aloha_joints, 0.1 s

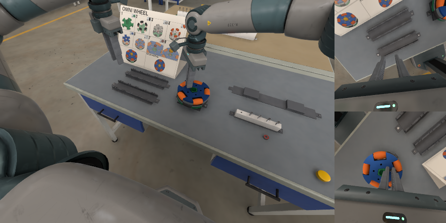R joints 109 -10 -114 72 -63 71 122, 600 166 94, 0 0 -100, 76 65 0, 9. L joints 113 73 -99 108 100 -100 18, 510 475 183, 0 0 -100, -30 -95 0, 35. Torso joints 608. Base. Camera 122 37 524, 54 27 -80, 45 -89 0
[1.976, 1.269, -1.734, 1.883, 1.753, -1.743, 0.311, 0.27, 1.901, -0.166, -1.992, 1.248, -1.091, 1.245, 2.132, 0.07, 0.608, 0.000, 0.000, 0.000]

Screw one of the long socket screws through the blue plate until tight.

[1.976, 1.269, -1.733, 1.884, 1.753, -1.743, 0.311, 0.27, 1.951, -0.190, -2.072, 1.249, -1.001, 1.190, 2.735, 0.00, 0.608, 0.000, 0.000, 0.000]
